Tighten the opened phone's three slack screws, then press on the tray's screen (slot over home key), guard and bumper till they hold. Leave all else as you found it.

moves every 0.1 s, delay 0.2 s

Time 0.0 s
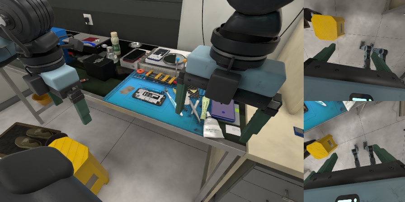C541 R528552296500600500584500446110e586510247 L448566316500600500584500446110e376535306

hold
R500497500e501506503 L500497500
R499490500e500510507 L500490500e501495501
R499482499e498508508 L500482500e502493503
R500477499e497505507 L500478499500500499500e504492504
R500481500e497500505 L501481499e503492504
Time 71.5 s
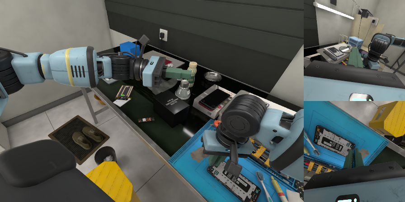C541 R550610304500600500401500488008e601554246 L528555344598500478478500402000e404544328

R500502500500499500500
R500503500500516500500e500499500
R499503500500525500500
R499503500500538500500
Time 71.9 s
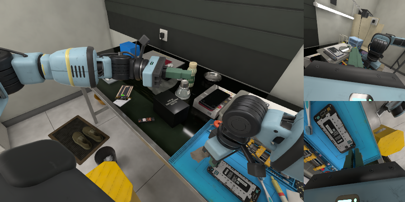C541 R550610304499600500409499458008e600554246 L528555344598500478478500402000e404544328

R498502500499551500500
R498502500499556501500e499505500
R498503500500557501500
R499503500499557500500
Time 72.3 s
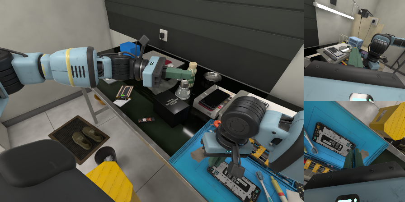C541 R549611304500600500401500513008e600555246 L528555344598500478478500402000e404544328

R499502501499557500500e498505501
R499502501499557500500
R499502501499553501500
R500502501499533501500
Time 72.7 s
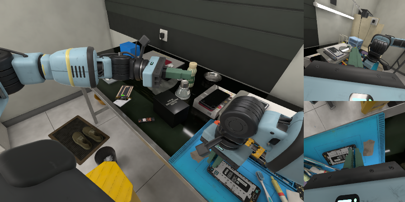C541 R549611304500600500446500584008e600557246 L528555344598500478478500402000e404544328

R500502500500512500500
hold
hold
hold
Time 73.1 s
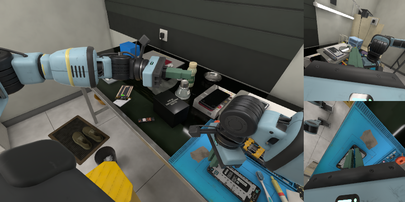C541 R549611305499600500494500600008e599558246 L528555344598500478478500402000e404544328

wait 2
R500500500
R501498500499496500500
R505497501500477500500e503493499
R510497501501458500500e506490497
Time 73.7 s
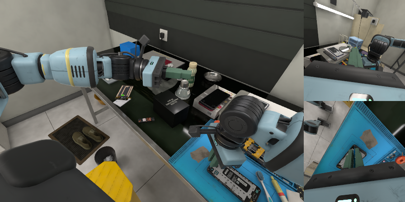C541 R549610305500600500492500600008e599558246 L528555344598500478478500402000e404544328

R513498501501449500500
R514500501500447500500
R513500502500447500500
R513500502501448500500
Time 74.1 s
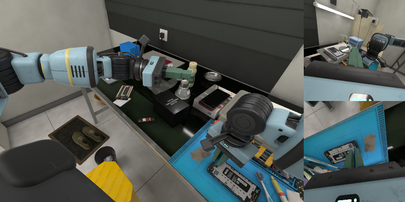C541 R553609305499600500436499576008e601555245 L528555344598500478478500402000e404544328

R514500502501448499500e505494496
R513500502501447499500e505493496
R509500502501447500500e503495498
R505501501500452500500e502498498
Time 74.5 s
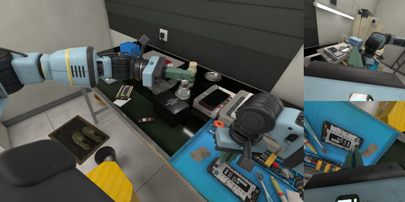C541 R559610306500600500400500507008e603554243 L528555344598500478478500402000e404544328

R502501500500474500500e501499499
R500502500500499500500
R500503500500515500500
R499503500500523500500
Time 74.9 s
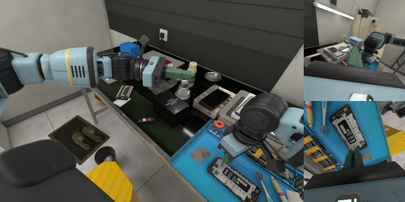C541 R561610306500600500409499458008e604553243 L528555344598500478478500402000e404544328

R499503500500528500500
R499503500500530500500
R499503500500531500500
R499503500499529500500e500502499
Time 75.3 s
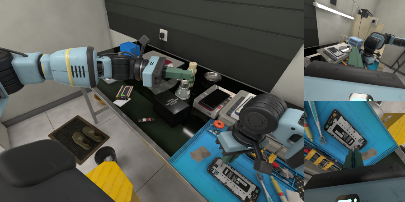C541 R561611306500600500400500496008e604554243 L528555344598500478478500402000e404544328

R499503500500518500500
hold
R500503500500501501500
hold
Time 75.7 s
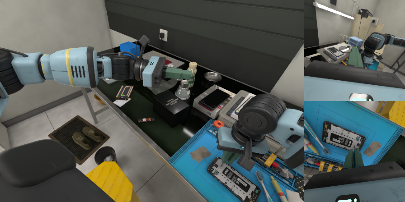C541 R561611306500600500403500523008e604555243 L528555344598500478478500402000e404544328

hold
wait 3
R499503500499524500500
R499503501499547500500e499504500
R499503501499555500500
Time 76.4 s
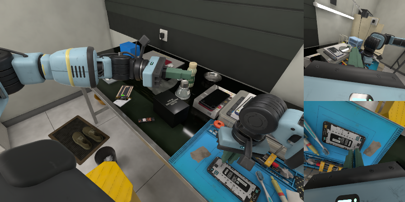C541 R561611306499600500404499528008e604555243 L528555344598500478478500402000e404544328

R499503501500556500500
R499503501500556500500e499504500
R500503501499552501500
R500503501499532501500
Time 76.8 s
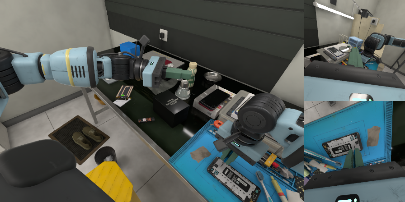C541 R560611307500600500447500585008e603557243 L528555344598500478478500402000e404544328

R500503500500511500500
hold
R500503500
hold
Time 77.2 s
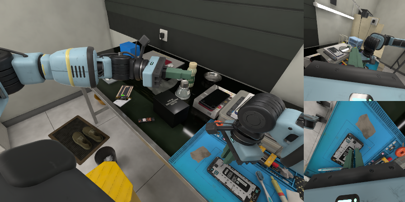C541 R560611307499600500494500600008e603558243 L528555344598500478478500402000e404544328

hold
hold
hold
R500503501499524500500
R500503501499549500500e498503501
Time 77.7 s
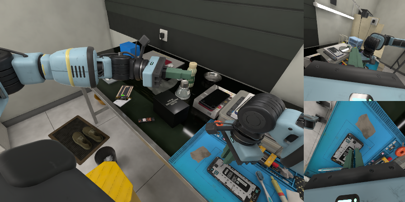C541 R560611307499600500494500600008e603558243 L528555344598500478478500402000e404544328

R500503501500557500500
R501503501500558500500
R501503501499558501500
R501503501499557501500e499505500
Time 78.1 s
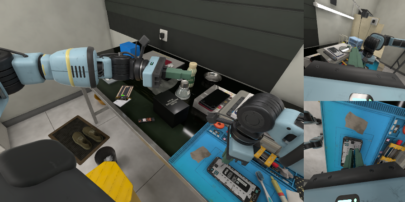C541 R560611307500600500549500587008e603559243 L528555344598500478478500402000e404544328

R501503501499557500500
R501503500499554500500
R501503500500534500500
R500503500500512500500
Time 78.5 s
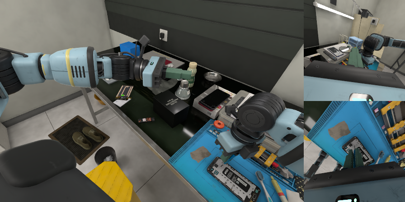C541 R561611308500600500600500508008e602562243 L528555344598500478478500402000e404544328

hold
hold
hold
hold
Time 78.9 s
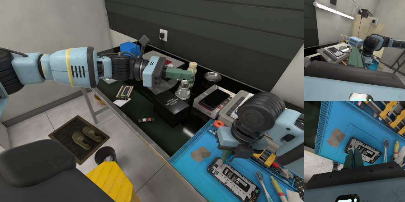C541 R561611308500600500599500488008e602562243 L528555344598500478478500402000e404544328

hold
R501503500500524500500
R501503500500548500500e500505498
R501503499500556500500
R501503499500557501500
R501503499499557501500
